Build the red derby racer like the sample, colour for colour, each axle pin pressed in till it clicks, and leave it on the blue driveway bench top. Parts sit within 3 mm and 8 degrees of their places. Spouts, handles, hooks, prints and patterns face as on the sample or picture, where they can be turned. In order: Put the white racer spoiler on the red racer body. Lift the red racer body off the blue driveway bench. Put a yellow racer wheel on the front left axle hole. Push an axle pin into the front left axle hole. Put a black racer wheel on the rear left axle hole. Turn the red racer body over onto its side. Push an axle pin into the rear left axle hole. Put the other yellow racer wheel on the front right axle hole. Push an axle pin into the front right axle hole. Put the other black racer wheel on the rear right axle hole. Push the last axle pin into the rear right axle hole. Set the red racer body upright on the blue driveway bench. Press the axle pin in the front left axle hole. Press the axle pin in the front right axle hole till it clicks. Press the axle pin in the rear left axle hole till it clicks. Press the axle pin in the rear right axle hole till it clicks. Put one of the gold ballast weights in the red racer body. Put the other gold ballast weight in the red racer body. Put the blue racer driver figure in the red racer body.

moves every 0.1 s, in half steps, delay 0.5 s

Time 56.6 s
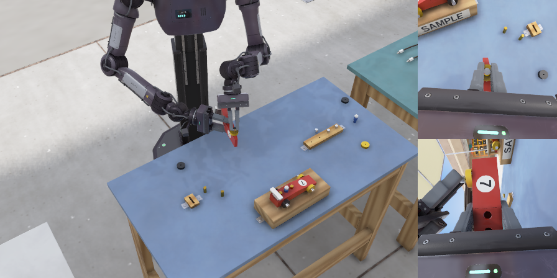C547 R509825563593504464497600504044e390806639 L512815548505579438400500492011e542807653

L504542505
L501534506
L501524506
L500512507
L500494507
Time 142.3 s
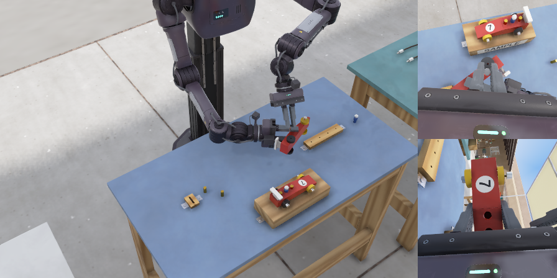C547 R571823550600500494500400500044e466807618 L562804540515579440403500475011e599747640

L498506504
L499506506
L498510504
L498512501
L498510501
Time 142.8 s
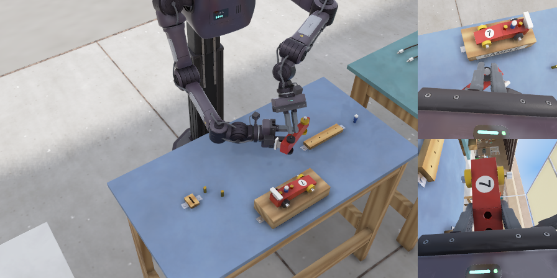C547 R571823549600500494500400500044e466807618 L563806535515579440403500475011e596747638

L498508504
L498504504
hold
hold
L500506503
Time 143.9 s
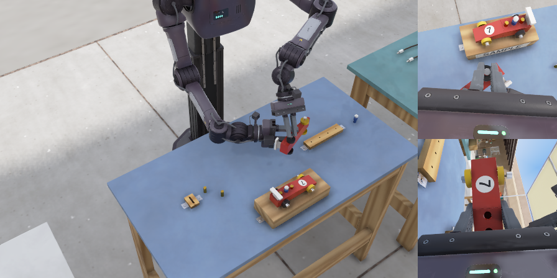C547 R571824550600500494500400499044e466807618 L563811535515578440403499475011e596749638

L502538509504502499500
L502536509
hold
L500526510
L500518510
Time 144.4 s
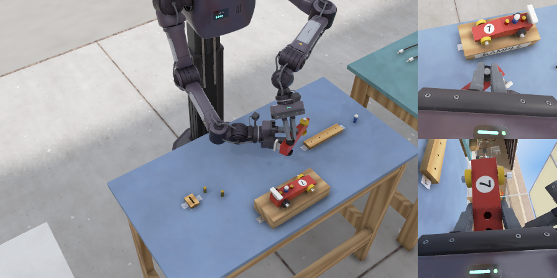C547 R571825550600501494501400495044e466807618 L563814534515577438403499475011e596751638

L500504510
L500494510
L499492508
R497496500 L499494508
hold
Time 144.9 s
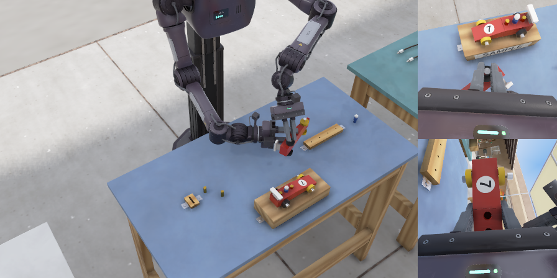C547 R571824550600501494500400495044e466807618 L563814534515577438403499475010e597751639

L498502507
hold
hold
L498504507503500500510
hold
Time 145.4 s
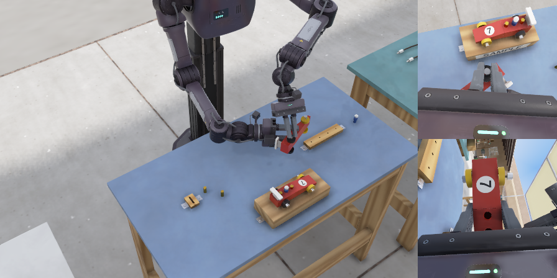C547 R571822550600499494499400500044e466807618 L563811534515578439403500475011e597749638

hold
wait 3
L500492503
L500482503
L510472512500498500500
L527464527500496500500
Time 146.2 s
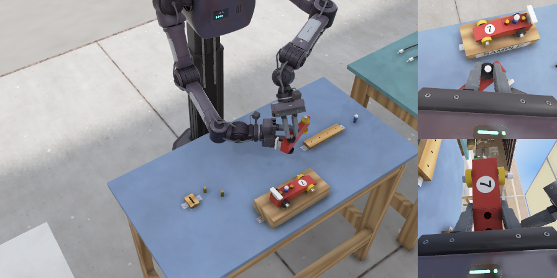C547 R571822549600499494499400501044e466807618 L563811535515578440403500475021e596749638

L548472544500494500540
L565488558500492500540
R501498504488500502500 L577502567499490498540
R500498503468500502500 L578510568499490498540
R498496501446500503500e493498488 L575514568499490498540
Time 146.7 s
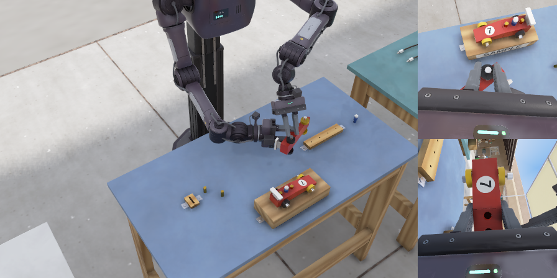C547 R571823549600500494500400500044e466807618 L565807537516579440403500474021e599747640

R498496501423500503500 L574514566500488500540
R497496503408500504500 L575516565500488500540e539500568
R497498503401500505500 L573518565499490498540e534498571
R497498503398500507500 L567520561499490498528
R498496501397502506500 L558520553497490500500
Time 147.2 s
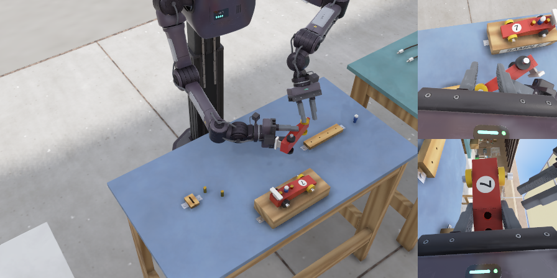C547 R571823550600500494501401517044e464807617 L584806553521578441406500466047e614748657

R498496501397500506500 L541520539
R496498501397500506500 L523518522500496500500
R496498498397500506500 L509510508
R496500501397500506500 L503502503
R496498501397500506500 L497500503
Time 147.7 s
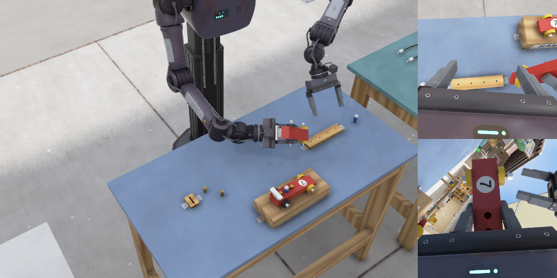C547 R571822550600500494505454588044e456806613 L604812570528577442410500457110e623749677

R497496503397500506500
R497496503397500506500
R498496501397500506500
R498498501397500506500
R498498501397500506500
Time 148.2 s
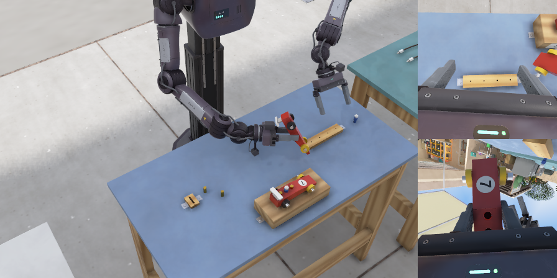C547 R571823550600500494505550587044e449803607 L610815574529577443411500454110e624749681

R497498503397500506500
R497496503398500505500
R498496501398500505500
R498498501397500506500
R498498501400500506500
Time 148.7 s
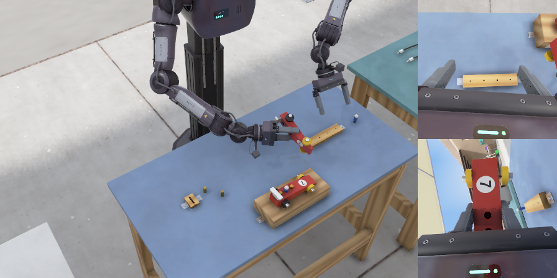C547 R571823550600500494500600505044e443798600 L609815574529577443411500454110e624750681

R497496503404500505500
R497496503416500504500
R497498500436500503500
R496500501460502504500
R493500501485504504500
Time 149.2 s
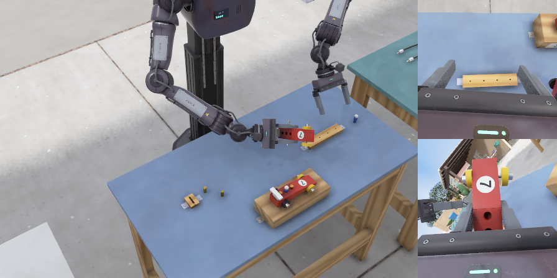C547 R571823550600500494495558419044e441792594 L609815574529577443411500454110e624750681

R491500502498504504500
R494498502501502502500
hold
hold
hold
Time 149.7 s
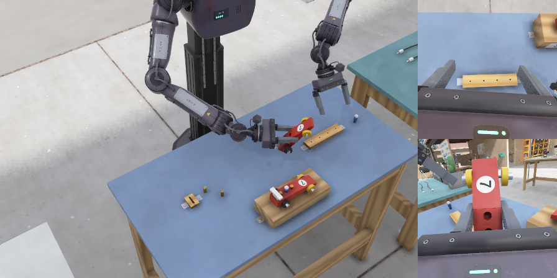C547 R571823550600501493493501400044e440788591 L609815574529577443411500454110e624750681

hold
hold
L496498501
hold
hold
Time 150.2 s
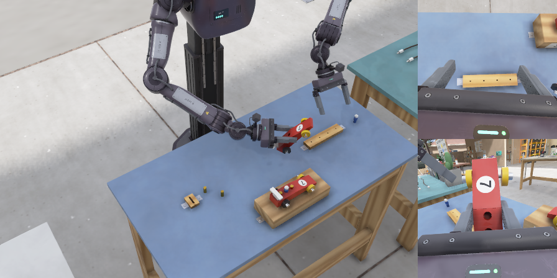C547 R570823549600502492492501400044e439788591 L609815574529577443411500454110e624750681

hold
R486504501503508507500
R473508498510516515500
R466510499513520520500e463498509
R465512498515522522500
R462514497515524522500
R462514497515524522500 L497498500
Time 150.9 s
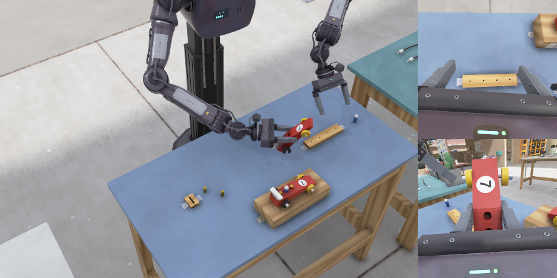C547 R570823549600503491491502400044e437788591 L609815574529577443411500454110e624750681

R463516499513522523500 L489500496
R462512497513522523500 L475500492
R460512499515522522500 L454504481
R459514500515524522500 L434508469
R459514500515524522500 L419514460
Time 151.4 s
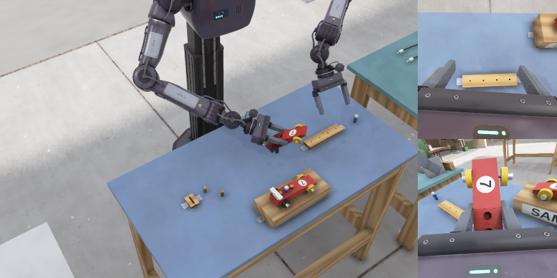C547 R560827548593525472469511406044e427786593 L609815574529577443411500454110e624750681

R459514500515522522500 L409518457
R462512500513522523500 L408526459e451518416
R460512501513522523500 L413534459
R460512504515522522500 L431542468
R461512503516524523500 L450550479
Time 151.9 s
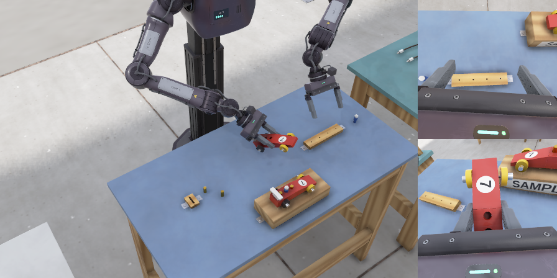C547 R550832548577549458446514417044e422783593 L597817568529577443411500454110e619753668

R461516503514524524500 L475542492
R460518504513522523500 L493528501
R461522506515522522500 L501512504
R463528504515522522500 L501502504
R474542506511516517500
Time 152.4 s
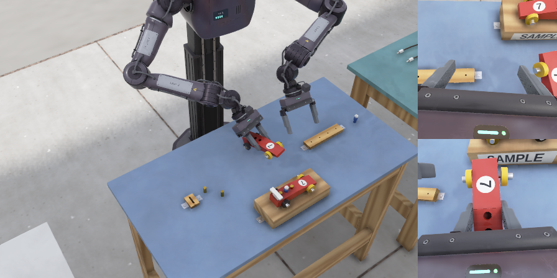C547 R538836547554570453427511433044e423783592 L575827557529577443411500454110e607759650

R487552506505508509500
R494542505
R497522503
R500508503500500500500
hold
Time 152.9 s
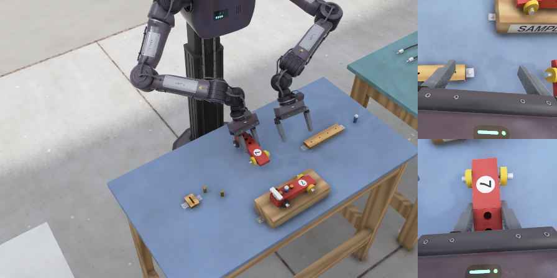C547 R528843548528584454413502451044e431787592 L573833556529577443411500454110e606761650

hold
R501500502
hold
hold
hold
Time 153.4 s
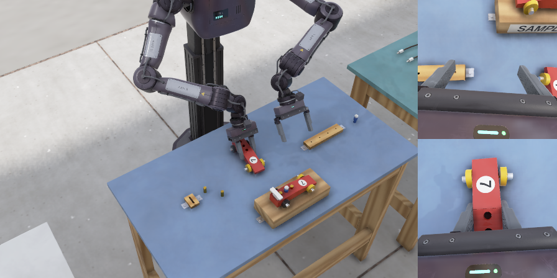C547 R526851548524586455412500453044e431788593 L573832556529577443411500454110e606761650

hold
L501498502
hold
hold
hold
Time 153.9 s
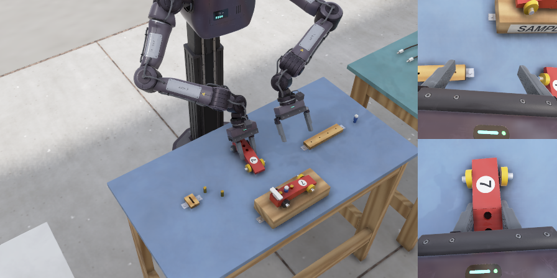C547 R527851548524586455412500453044e431788593 L573833556529577443411500454110e606761650

R500500503499500498516
hold
hold
hold
hold
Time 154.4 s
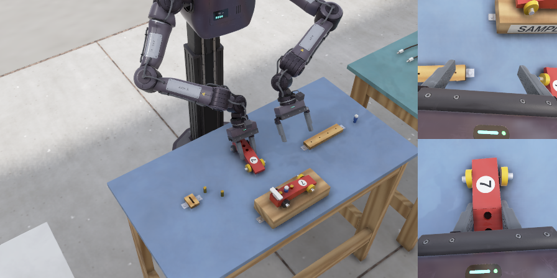C547 R527851548524586455412500453044e431788593 L573833556529577443411500454110e606761650

hold
hold
hold
R501490502500500500500 L498494504
R500480503 L497484503
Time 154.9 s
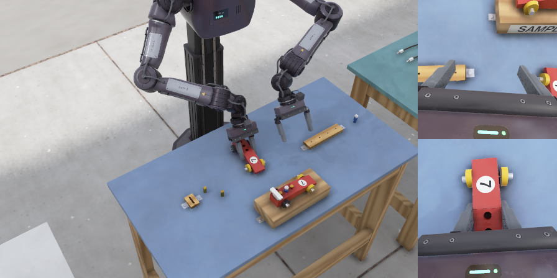C547 R527851548524586455412500453044e431788593 L573833556529577443411500454110e606761650

R498466501 L487492497
R499452498 L473516489
R496436495 L463544483
R490422488499500498500 L461566483
R473430470495502497540 L463572486
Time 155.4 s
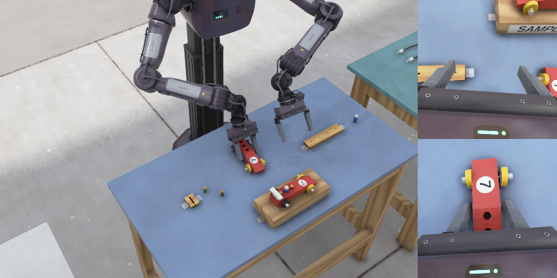C547 R527850548524586455412500453060e431788593 L573831556529577443411500454110e606760650

R453452445492502496540 L468564489
R440480428489500496540 L477548493
R436506423491500495540 L487530497
R442534431491500495540 L494516499
R454558442491500495500
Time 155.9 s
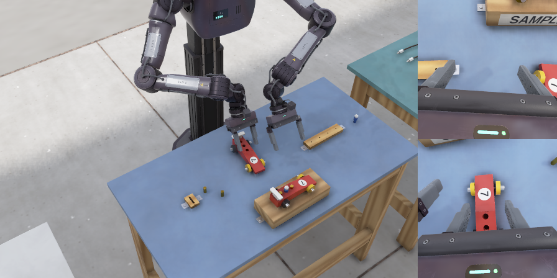C547 R524833544525584453412501453060e431786591 L564844552529577443411500454110e597766644

R466574461492500496500 L501500504500500500500
R480574478493500498500 L503498503
R491562492
R497542500497500500500
R500522503
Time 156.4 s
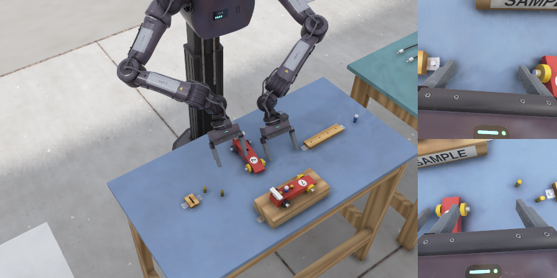C547 R508838524529579446411501454100e416779593 L560853550529577443411500454110e592769642

R500508503
hold
R503498503
hold
hold
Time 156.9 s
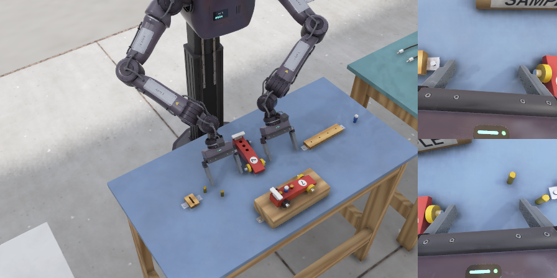C547 R505852521530577443411500453110e415781595 L561853550529577443411500454110e592769642

hold
L503498503
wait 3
R508498507499502498500 L494498499
R516498513 L488498494
R523498515502500499500 L482498491498500501500
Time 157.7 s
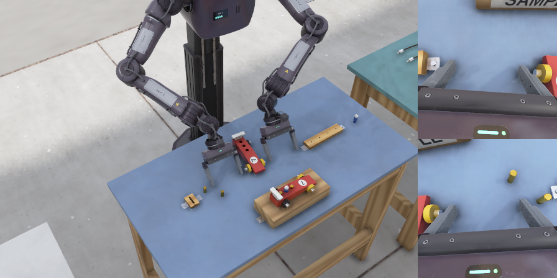C547 R505853521530577443411500453110e416781595 L561853550529577443411500454110e592769642

R524498514500498497500 L480498491498500504500
R526498513502496496500 L478500492499502506500
R527498514503494495500 L478500492499502506500
R538498518502494493500 L470500488499504508500
R544498523502492490500 L460500486499504511500
R550498527504490489500 L453498484498506510500
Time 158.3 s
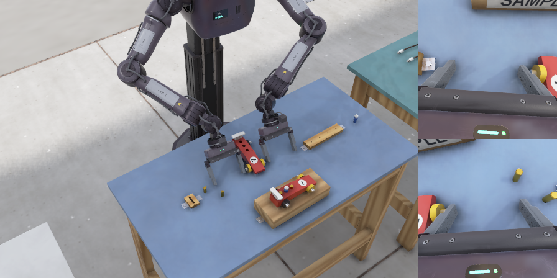C547 R508853522531576443411501454110e417783595 L558853548529577443411499454110e589770640

R552498530505488491500 L449498484498506510500
R548498531 L450498486
L452498488498508510500
R548500528 L451496490
R550500527 L452494495
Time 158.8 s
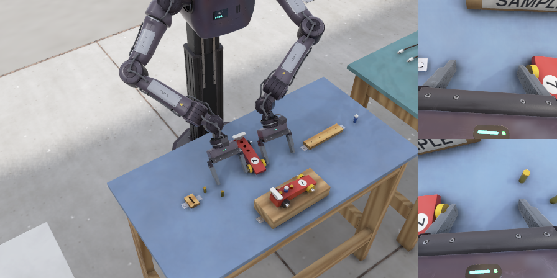C547 R510853522532576443411503454107e419783595 L557853546527578443412497453107e588770639

R551496526 L451498496
R548494525 L449500494
R548494528
R545496531 L453498492
R537498527 L461498496499510508500
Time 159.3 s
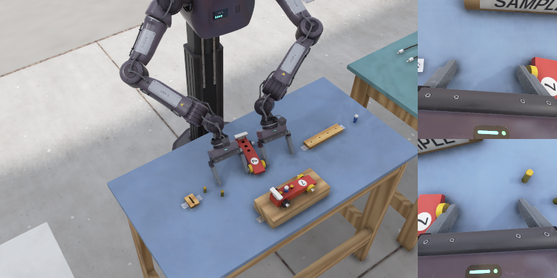C547 R511853523532576444412503453106e419784595 L556853545527578443412496452107e587771639

R525496521502492493500 L473496504499510506500
R503496510500496497500 L494496515498508501500
R477496503500500500500 L514496527499506498500
R450494512498504504500 L523496548499502496500
R437494530497506505500 L517496569501500494500
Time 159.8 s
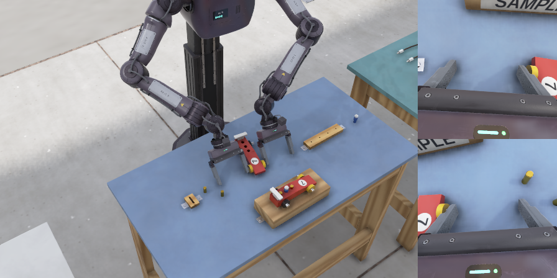C547 R511853522532576444412503453107e419783595 L557853545528578443412496452107e588771639

R442498562 L487498582e527502524
R453500582 L465498587
R460500581 L460498581
R469500566 L466500566
R479500548 L478502546
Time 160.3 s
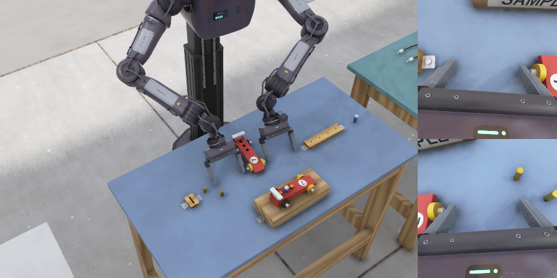C547 R503852524530576443411501454110e411780597 L560853553529577442411499454110e596770645

R490500529 L487500528
R496500514
L499500506
hold
hold
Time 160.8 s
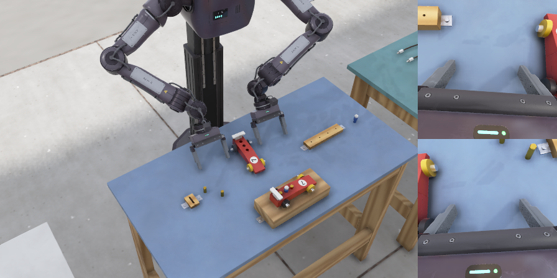C547 R492853543529576442411500455110e399772604 L551852574529577442411499454110e599774650

R509498508 L492498499
R518498513 L482498494
R527498517500498500500 L474500490
R529498517502496499500 L474500490
R530498515503496497500 L474498490500500503500
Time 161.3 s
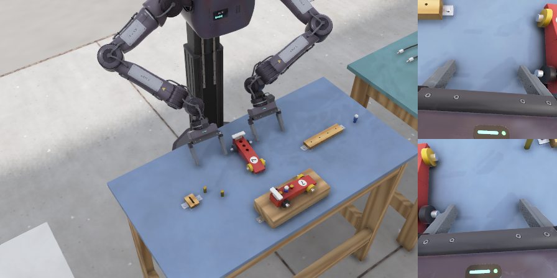C547 R491853546529576442411500455110e398771604 L550853576529577443411499454110e599775651

R530498515503494495500 L476498489499500506500
R540500521504492492500 L466498486501502507500
R547500526504490489500 L456498487500504510500
R553498531506490488500 L450496486499504511500
R556498535506488488500 L446496484499506511500
